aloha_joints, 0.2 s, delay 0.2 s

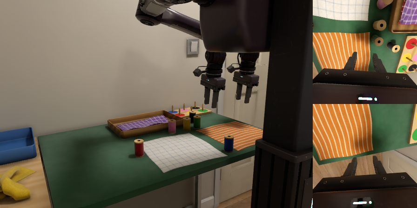R joints 94 71 -124 127 -60 -22 51, 345 -278 908, 12 0 -99, 99 -3 12, 43. L joints 85 -7 -109 92 -72 -13 97, 352 -100 908, 12 0 -99, 99 -3 12, 43. Torso joints 818. Base. Camera -472 554 1164, 88 -42 -24, -44 -90 -2
[1.476, -0.121, -1.910, 1.605, -1.259, -0.224, 1.697, 0.39, 1.634, 1.238, -2.166, 2.210, -1.040, -0.389, 0.899, 0.39, 0.818, 0.000, 0.000, 0.000]

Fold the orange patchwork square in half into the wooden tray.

[1.349, -0.133, -1.961, 1.635, -1.229, -0.267, 1.798, 0.39, 1.477, 1.217, -2.187, 2.196, -0.969, -0.434, 0.822, 0.39, 0.817, 0.000, 0.000, 0.000]
